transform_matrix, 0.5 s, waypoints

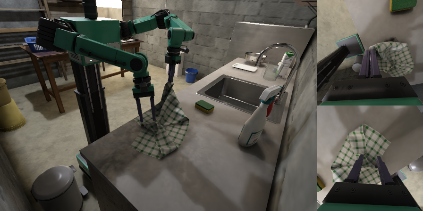R 567 -111 1014, 25 -5 -97, -71 -69 -15, 40. L 472 173 1073, 0 -1 -100, 97 -23 0, 2. Camera 923 -504 1411, -52 67 -53, 77 64 5
right matrix: 0.655 -0.711 0.254 0.567 -0.726 -0.686 -0.048 -0.111 0.208 -0.153 -0.966 1.014; gripper: 0.040
left matrix: 0.233 0.972 -0.001 0.472 0.972 -0.233 -0.009 0.173 -0.009 0.001 -1.000 1.073; gripper: 0.002

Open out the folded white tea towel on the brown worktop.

right matrix: 0.745 -0.505 0.436 0.544 -0.436 -0.863 -0.255 -0.187 0.505 0.000 -0.863 0.965
left gripper: 0.005
